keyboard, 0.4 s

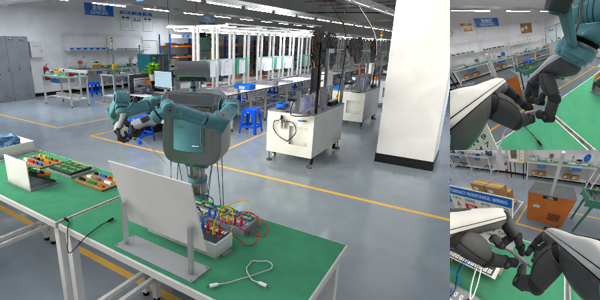R -438 441 1633, 58 81 -10, -56 31 -77, 11, tips 17 29 106, 17 67 107, 6 43 70. L -428 422 1622, -46 84 31, 72 14 68, 0, tips 15 -36 125, 16 -57 126, 7 -45 63. Base. Camera 832, 0 28 96, 100 -1 0

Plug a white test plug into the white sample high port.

R> a11 r16 w2 x1 index 0 -1 0 middle 0 0 2 L> x1
